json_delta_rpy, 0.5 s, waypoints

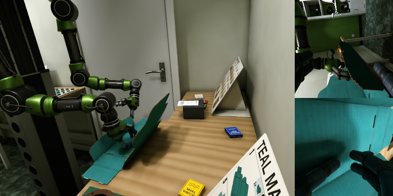R 499 7 824, 14 63 -76, -6 78 63, 15, tips 0 -14 144, 12 18 147, -12 18 147. L 358 181 873, -1 -99 -14, 21 13 -97, 100, tips 0 59 145, 12 -58 147, -12 -58 147. Base. Camera 894 -593 1247, -41 86 -31, 91 39 -13

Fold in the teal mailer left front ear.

{"right": {"position": {"x": -3.4, "y": -1.0, "z": -14.1}, "rotation": {"roll": -0.3, "pitch": 0.6, "yaw": 0.0}, "grip": 0.42, "thumb": {"thumb_x": 0.0, "thumb_y": -37.6, "thumb_z": 5.0}, "index": {"index_x": 0.0, "index_y": 0.1, "index_z": 0.2}, "middle": {"middle_x": 0.0, "middle_y": 0.2, "middle_z": 0.2}}, "left": {"position": {"x": 69.1, "y": -25.5, "z": 18.9}, "rotation": {"roll": 0.0, "pitch": 0.0, "yaw": -1.0}, "grip": 0.80, "thumb": {"thumb_x": 0.0, "thumb_y": 0.4, "thumb_z": 0.1}, "index": {"index_x": 0.0, "index_y": 0.2, "index_z": -0.4}, "middle": {"middle_x": 0.0, "middle_y": 0.2, "middle_z": -0.3}}, "base": {"forward": 0.0, "left": 0.1, "turn_left": 0.0}}
